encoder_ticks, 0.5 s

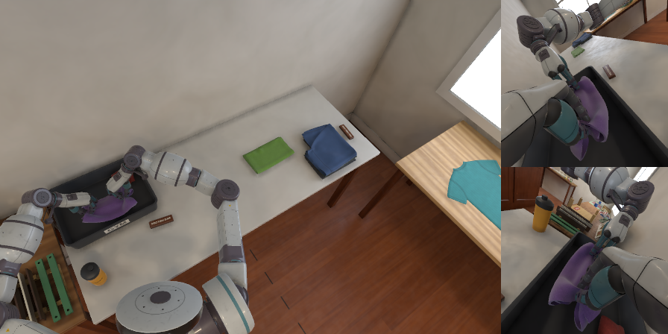R joints 119 32 -70 78 108 -76 -45, 834 -34 121, 0 5 -100, 1 100 5, 2, tips 27 42 154, 31 66 156, 5 65 154. L joints 131 41 -91 78 126 -70 -57, 833 128 123, -1 -5 -100, 1 100 -5, 4, tips 14 -43 152, 29 -66 153, 6 -71 156. Torso joints 274. Base. Camera -54 -61 1546, 41 -36 -84, -55 -83 8
3397,2409,1254,2940,3277,1184,1532,2,27,42,154,31,66,156,5,65,154,3540,2510,1017,2940,3480,1253,1394,4,14,-43,152,29,-66,153,6,-71,156,274,0,0,2048

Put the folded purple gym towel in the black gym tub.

3364,2411,1244,2945,3261,1214,1516,0,24,71,143,28,45,147,6,58,150,3509,2516,1008,2946,3468,1282,1375,0,24,-69,143,29,-52,148,7,-58,150,274,0,0,2048
